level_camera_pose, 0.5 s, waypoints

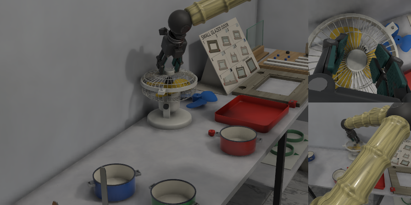R 41 590 1806, -18 86 48, 93 -1 37, 54. Camera 822, -1 38 92, 100 2 0
R510647702482586548593499537054

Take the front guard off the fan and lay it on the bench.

R510647702482586548593499537032
